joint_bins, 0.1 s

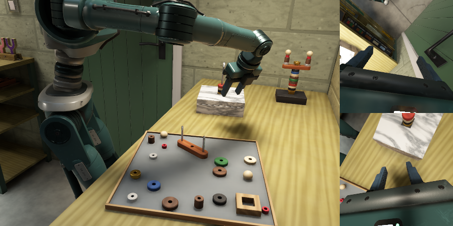R joints 87 36 -101 67 -57 71 -84, 543 -159 123, -14 48 -87, 96 28 0, 48. L joints -6 111 20 122 115 -91 37, 330 350 305, 0 0 -100, 0 100 0, 110. Torso joints 463. Base. Camera 220 -1041 436, 11 91 -40, 99 -12 1

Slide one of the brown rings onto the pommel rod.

126 138 129 129 127 131 120 112 128 128 128 128 128 128 128 255 128 128 128 128
